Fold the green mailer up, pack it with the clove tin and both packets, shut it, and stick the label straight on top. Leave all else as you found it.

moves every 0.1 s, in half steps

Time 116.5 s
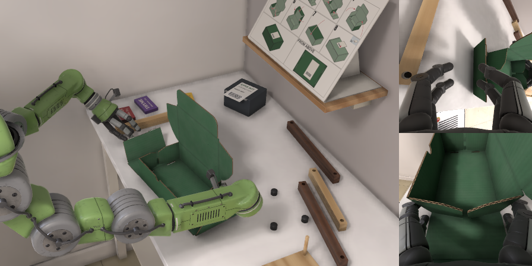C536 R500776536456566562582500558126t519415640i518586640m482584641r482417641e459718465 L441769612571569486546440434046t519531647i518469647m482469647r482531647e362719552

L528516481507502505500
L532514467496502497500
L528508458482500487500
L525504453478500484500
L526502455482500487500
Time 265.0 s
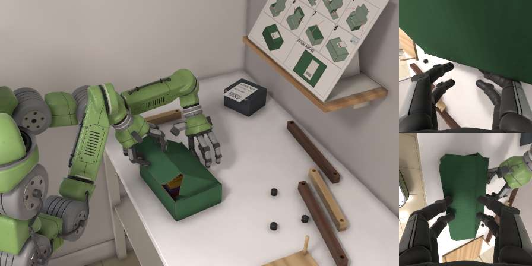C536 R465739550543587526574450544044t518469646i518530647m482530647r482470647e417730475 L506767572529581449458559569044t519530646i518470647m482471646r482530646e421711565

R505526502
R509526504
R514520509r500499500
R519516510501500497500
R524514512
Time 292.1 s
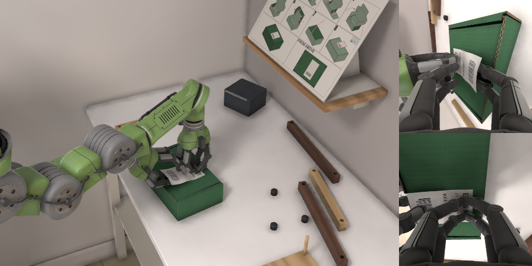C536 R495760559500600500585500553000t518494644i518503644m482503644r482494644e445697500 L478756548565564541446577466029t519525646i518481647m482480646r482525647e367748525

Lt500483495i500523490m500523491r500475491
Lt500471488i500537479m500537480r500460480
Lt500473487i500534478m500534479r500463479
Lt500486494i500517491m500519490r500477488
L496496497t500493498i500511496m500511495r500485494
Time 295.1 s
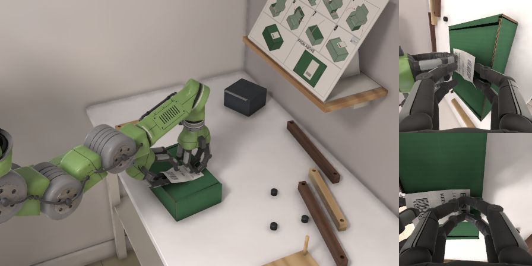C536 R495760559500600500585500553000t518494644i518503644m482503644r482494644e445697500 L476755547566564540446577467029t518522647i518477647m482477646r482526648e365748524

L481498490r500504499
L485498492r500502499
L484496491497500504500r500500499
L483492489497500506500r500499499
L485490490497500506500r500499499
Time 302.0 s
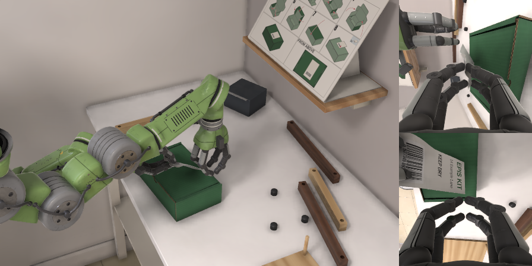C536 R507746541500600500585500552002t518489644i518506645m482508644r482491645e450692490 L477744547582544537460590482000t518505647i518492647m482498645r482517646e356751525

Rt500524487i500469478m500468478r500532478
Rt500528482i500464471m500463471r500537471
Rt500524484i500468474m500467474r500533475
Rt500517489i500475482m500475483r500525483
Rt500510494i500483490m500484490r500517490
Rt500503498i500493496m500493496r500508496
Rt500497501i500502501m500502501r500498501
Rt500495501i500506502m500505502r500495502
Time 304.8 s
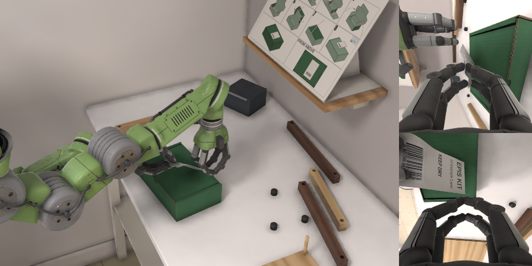C536 R507746541500600500585500552000t518492643i518504643m482505643r482493643e450692490 L477745547582544537460590482000t518505647i518492647m482498645r482517646e356751525

hold
Rt500503499i500496498m500497498r500503498
Rt500517492i500477486m500478487r500522487
Rt500528483i500463471m500465473r500536473
Rt500524485i500468475m500468476r500533476
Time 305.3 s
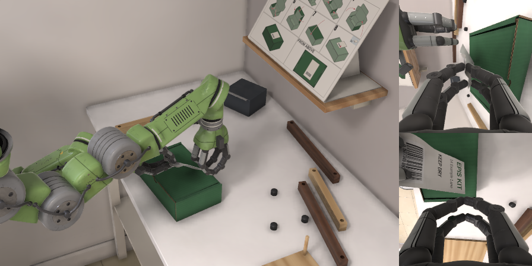C536 R507746541500600500585500552000t518493643i518503643m482504642r482494642e450692490 L477744547582544537460590482000t518505647i518492647m482498645r482517646e356751525

Rt500517490i500476484m500476485r500524485
Rt500510495i500484491m500485492r500515492
Rt500503498i500494497m500494497r500506497
Rt500496501i500504502m500504502r500496502
Rt500495501i500505502m500505502r500496502
Ri500504502m500504502
Rt500504499i500494498m500494498r500507498
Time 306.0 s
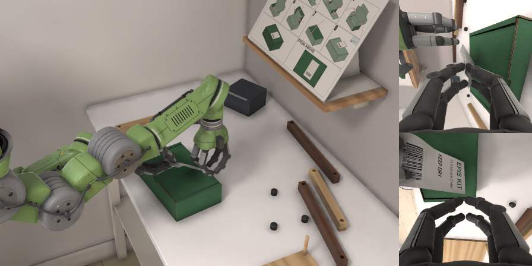C536 R507746541500600500585500552003t518488644i518507645m482508644r482490644e450692490 L477744547582544537460590482000t518505647i518492647m482498645r482517646e356751525

Rt500518491i500475485m500475486r500525486 L498496501508498502500
Rt500529483i500463471m500462472r500538473 L500492500523496508500t500495498r500501500
Rt500524485i500468475m500467475r500533476 L504490500533496514500
Rt500517491i500476484m500475484r500525484 L505494502534496518500
Rt500510495i500484491m500484491r500516491 L506498503532496522500
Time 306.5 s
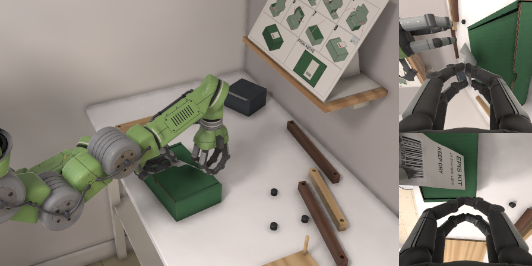C536 R507746541500600500585500552000t518494642i518503643m482504643r482495643e450692490 L478743548577543548452588498000t518505647i518492647m482498645r482518646e360750524

Rt500503499i500494497m500493497r500507497 L507500505531496524500
Rt500496502i500503502m500503502r500497502 L506498503524498519500
Rt500495501i500504502m500504502r500496502
Ri500504502r500496501 L497500499504500503500
Rt500504498i500494497m500493497r500506497
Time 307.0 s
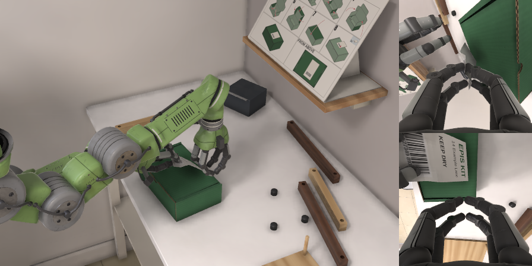C536 R507746541500600500585500552002t518489644i518507645m482508645r482491645e450692490 L479743549570544556441580511000t518505647i518492647m482498645r482518646e365749523

Rt500518491i500476485m500475485r500525485
Rt500529483i500463471m500463471r500538472
Rt500524486i500468476m500468475r500533476
Rt500516491i500476484m500476484r500524485
Rt500509495i500485492m500485492r500515492
Rt500502498i500494497m500494497r500506497
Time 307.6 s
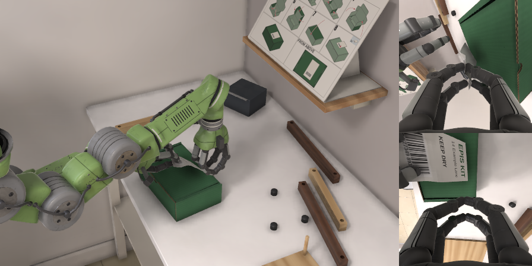C536 R507746541500600500585500552000t518493643i518503643m482504643r482495643e450692490 L479743549570544556441580511000t518505647i518492647m482498645r482518646e365749523

Rt500495501i500504502m500504502r500496502
Ri500505502r500496502
Ri500504502
Rt500505499i500494497m500493497r500507497
Rt500518491i500475485m500475485r500525485
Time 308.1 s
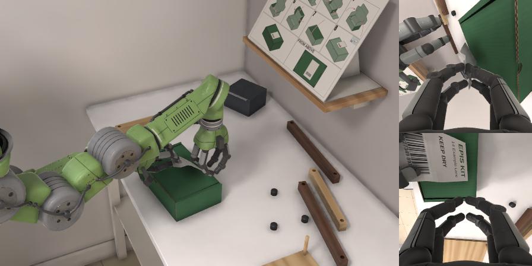C536 R507746541500600500585500552001t518490644i518507645m482507644r482492644e450692490 L479743549570544556441580511000t518505647i518492647m482498645r482518646e365749523

Rt500528483i500462471m500463471r500537472
Rt500524485i500467475m500467475r500533475
Rt500517490i500476483m500475483r500525484
Rt500510495i500484491m500484491r500516491
Rt500503498i500493497m500493497r500507497
Rt500496502i500503502m500503502r500497502
Rt500495501i500504502m500504502r500496502
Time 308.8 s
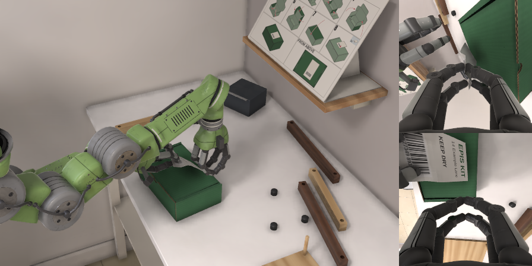C536 R507746541500600500585500552000t518491644i518505644m482506644r482492644e450692490 L479743549570544556441580511000t518505647i518492647m482498645r482518646e365749523

Ri500504502
Rt500504498i500494497m500493497r500507497
Rt500518491i500476485m500475485r500525486
Rt500529483i500463470m500463471r500537472
Rt500524485i500468475m500467474r500533475
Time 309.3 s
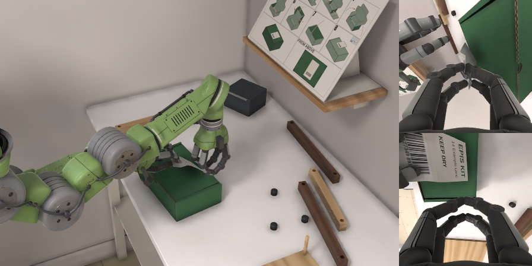C536 R507746541500600500585500552000t518494643i518503643m482504642r482495642e450692490 L479743549570544556441580511000t518505647i518492647m482498645r482518646e365749523

Rt500517491i500476484m500475484r500525484
Rt500510495i500484491m500484491r500516491
Rt500503498i500493497m500493497r500507497
Rt500496502i500503502m500503502r500497502
Rt500495501i500505502m500504502r500496502
hold
Rt500506497i500492496m500491496r500508496
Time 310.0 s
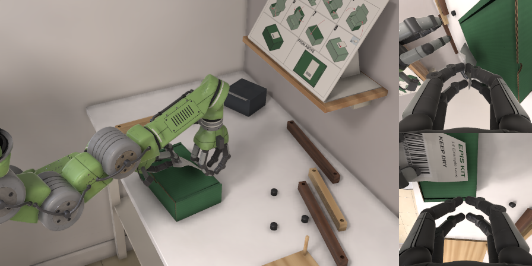C536 R507746541500600500585500552003t518488644i518507645m482508644r482491644e450692490 L479743549570544556441580511000t518505647i518492647m482498645r482518646e365749523

Rt500519490i500474483m500474483r500526484
Rt500529483i500462470m500463470r500538471
Rt500523486i500469476m500468476r500532476
Rt500516491i500477485m500477485r500523485
Rt500509495i500485492m500486492r500515492
Rt500502499i500494498m500495498r500505498
Rt500495502i500504502m500505502r500495502
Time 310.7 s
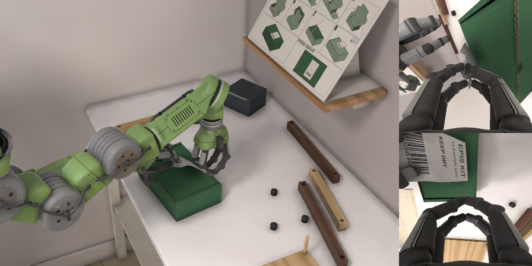C536 R507746541500600500585500552000t518492643i518504644m482505643r482494643e450692490 L479743549570544556441580511000t518505647i518492647m482498645r482518646e365749523

Rt500495501i500504502
hold
Rt500506497i500492496m500491496r500509496
Rt500519491i500474484m500474485r500526485
Rt500529483i500462470m500462471r500538471
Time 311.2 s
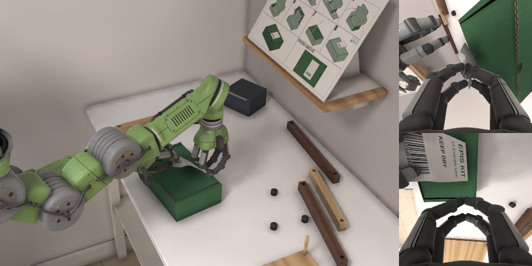C536 R507746541500600500585500552000t518493642i518503643m482504642r482494642e450692490 L479743549570544556441580511000t518505647i518492647m482498645r482518646e365749523

Rt500523486i500468476m500468476r500532477
Rt500516491i500476484m500476485r500524485
Rt500509495i500485491m500485492r500515492
Rt500502499i500494498m500494498r500506498
Rt500495502i500504502m500504502r500496502
Rt500495502i500504502m500504502r500496502
Rt500496501
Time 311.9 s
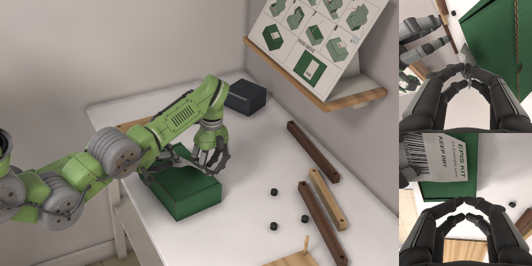C536 R507746541500600500585500552001t518489644i518507645m482507644r482491644e450692490 L479743549570544556441580511000t518505647i518492647m482498645r482518646e365749523

Rt500506497i500492496m500492496r500509496
Rt500519490i500474484m500474484r500526484 L501498502
Rt500529482i500462470m500462470r500538471 L507498505
R496498500t500522487i500470478m500469478r500531478e502510504 L510502506e509496500
R495498503t500515492i500478486m500478486r500523487e503512505 L506512503e504500503
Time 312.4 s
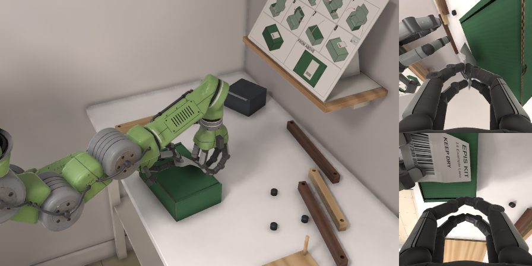C536 R507746541500600500585500552000t518494642i518503643m482504642r482494642e450693490 L481744550570544556441580511000t518505647i518492647m482498645r482518646e366748523

R494500506t500508496i500487493m500487493r500514493e501508506 L500522500498500501500e496504502
R491498509t500501499i500496498m500496498r500504498e503502510 L494528497497500504500e495504503
R490498510498500501500t500495502i500504502m500504502r500496502e504498512 L489528497495500507500e495502503
R487500514497500504500i500504502m500504502e506496515 L488530495493500508500e496502502
R483504523497500506500t500497501e507492521 L491528496493500508500e499500503
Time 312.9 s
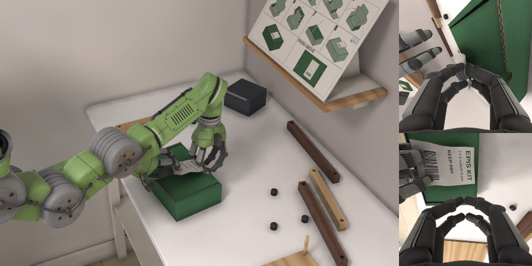C536 R505747544498600499585503552002t518489644i518507645m482508644r482491644e450694492 L479752549568549554437578508000t518505647i518492647m482498645r482518646e365749523

R476508535497500506500t500509496i500488494m500488494r500512494 L494526497495500507500e501500502
R469516548t500522488i500471480m500471481r500529481 L495518498497500506500e503502501
R460526557497500504500t500528482i500462470m500463470r500537471 L495510498497500504500
R461532555t500522487i500470478m500470478r500530479 L496502497
R470534538t500515492i500478486m500478487r500522487
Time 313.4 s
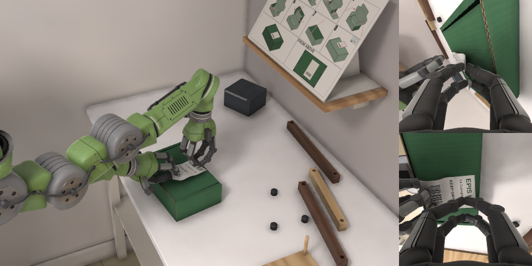C536 R497753557494600496585507552000t518494643i518503643m482504642r482494642e449691501 L478755549566553553435575506000t518505647i518492647m482498645r482518646e365749523

R483532520t500508496i500487493m500487494r500513494
R494516506t500501499i500496499m500497499r500503499
R497502499t500495501i500504502m500505502r500495502
Ri500504502
Rt500497501
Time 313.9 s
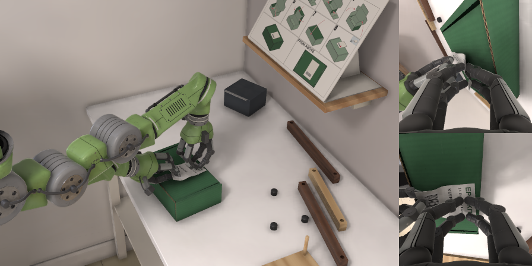C536 R496756559494600496585507552001t518489644i518506645m482508644r482490644e449692503 L478755549566553553435575506000t518505647i518492647m482498645r482518646e365749523

Rt500508496i500488494m500488494r500512494
Rt500521489i500471481m500471481r500529482
Rt500529483i500463470m500462471r500538472 L497498499
R495498496t500522487i500470477m500470478r500531479
Rt500515492i500478486m500478487r500522487
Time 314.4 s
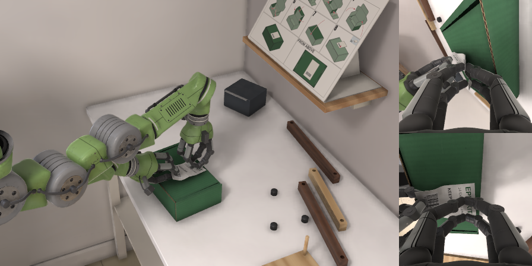C536 R496756559494600496585507552000t518494642i518503643m482504642r482495642e448692503 L478755549566553553435575506000t518505647i518492647m482498645r482518646e365749523

Rt500507496i500487493m500487494r500513494
Rt500501499i500496498m500496499r500504499
Rt500495501i500504502m500504502r500496502
Rt500495502i500504502r500496502
Rt500497501
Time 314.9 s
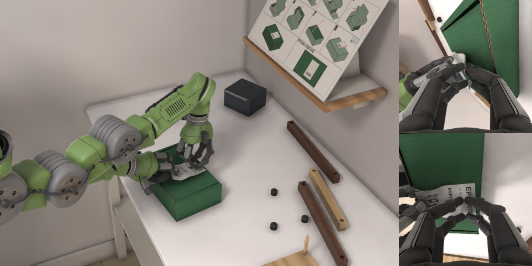C536 R496756559494600496585507552002t518489644i518507645m482508644r482491644e448692503 L478755549566553553435575506000t518505647i518492647m482498645r482518646e365749523

Rt500505499i500493497m500493497r500507497
Rt500519491i500475485m500475486r500525486
Rt500528483i500463471m500463472r500538472
Ri500466473r500535474
Rt500518489i500474482m500474482r500527482
Rt500511493i500483489m500482489r500518489
Rt500504497i500492495m500491495r500509495
